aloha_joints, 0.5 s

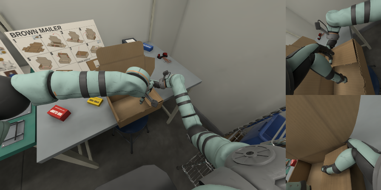R joints 31 24 13 89 109 -96 71, 547 -200 857, -19 96 -19, 91 9 -41, 52, tips 15 9 105, 17 74 106, 4 75 105. L joints 103 16 -79 94 76 -75 79, 450 -187 910, 8 2 -100, -65 76 -4, 72, tips 13 3 104, 18 -81 105, 3 -82 105. Torso joints 184. Base. Head -22 40. Camera 176 -34 1295, 57 -29 -77, -37 -93 7
[1.803, 0.282, -1.376, 1.632, 1.330, -1.307, 1.372, 0.89, 0.013, 0.003, 0.104, 0.018, -0.081, 0.105, 0.003, -0.082, 0.105, 0.534, 0.417, 0.227, 1.550, 1.900, -1.678, 1.234, 0.65, 0.015, 0.009, 0.105, 0.017, 0.074, 0.106, 0.004, 0.075, 0.105, 0.184, 0.000, 0.000, 0.000, -0.384, 0.697]

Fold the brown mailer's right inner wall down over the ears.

[1.808, 0.185, -1.351, 1.477, 1.396, -1.167, 0.874, 0.84, 0.013, 0.000, 0.104, 0.018, -0.080, 0.105, 0.003, -0.080, 0.105, 0.530, 0.410, 0.230, 1.548, 1.902, -1.675, 1.225, 0.57, 0.012, 0.011, 0.105, 0.017, 0.070, 0.106, 0.004, 0.071, 0.105, 0.183, 0.000, 0.000, 0.000, -0.385, 0.697]
